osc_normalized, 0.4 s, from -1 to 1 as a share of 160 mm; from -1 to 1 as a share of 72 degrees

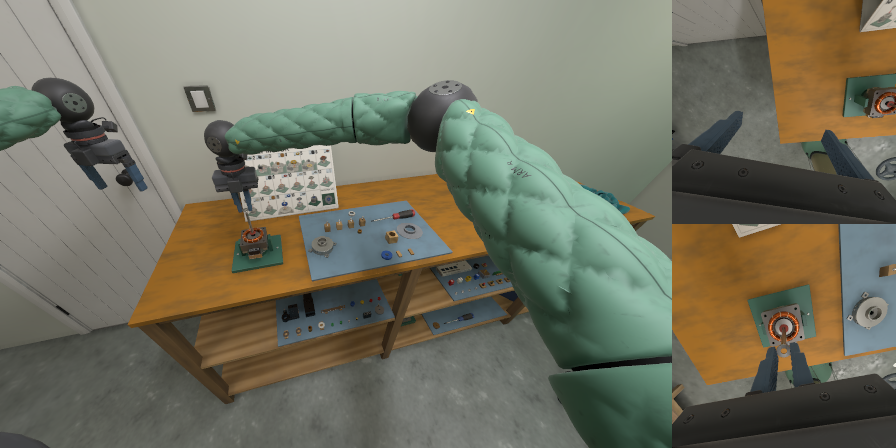R 702 339 1061, 0 0 -100, 32 -95 0, 18. L 656 651 1149, 0 0 -100, 0 -100 0, 110. Camera 149 15 1460, 78 5 -63, 7 -100 1

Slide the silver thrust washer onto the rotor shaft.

[0.000, -0.001, -0.033, 0.000, 0.000, -0.001, 0.69, 0.005, -0.001, -0.002, 0.000, 0.000, -0.001, -1.00]
